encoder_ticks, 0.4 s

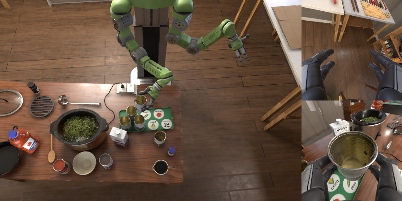R joints -37 2 64 46 74 125 -63, 589 -82 199, 53 -68 -50, -79 -61 0, 59, tips 19 -36 146, 18 39 146, -18 42 146, -18 -39 146. L joints 69 -13 72 94 136 137 -118, 281 627 302, 37 60 -70, 92 -17 35, 91, tips 18 54 146, 18 -53 147, -18 -54 147, -18 54 146. Torso joints 620. Base. Camera 1233 -35 1551, -45 1 -90, 2 100 1
1623,2076,2774,2571,2893,3475,1326,59,19,-36,146,18,39,146,-18,42,146,-18,-39,146,2834,1896,2865,3120,3596,3612,705,91,18,54,146,18,-53,147,-18,-54,147,-18,54,146,620,0,0,2048

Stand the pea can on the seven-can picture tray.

1586,2110,2625,2546,2958,3382,1505,44,18,-19,142,18,13,140,-18,15,141,-18,-14,140,2834,1895,2866,3121,3596,3613,704,90,18,54,146,18,-53,147,-18,-54,146,-18,53,146,620,0,0,2048
